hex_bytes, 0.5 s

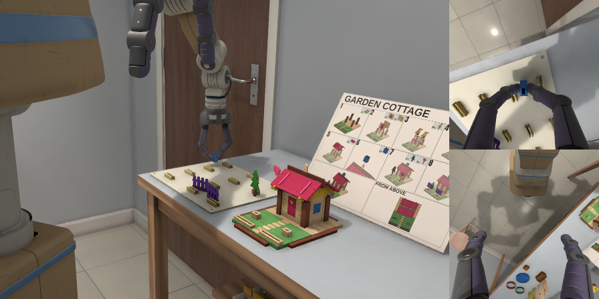R -43 31 436, 0 100 0, 34 0 94, 126, tips 0 -74 146, 0 74 147. L -19 383 1265, 1 100 0, 95 -1 32, 6, tips 0 11 145, 0 -12 146. Base. Camera 417, 1 28 96, 100 -3 0

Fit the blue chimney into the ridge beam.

7FD7FB8028008008000008008008008008008002F28FC6328347FB71FFFF800800800800800800800800800
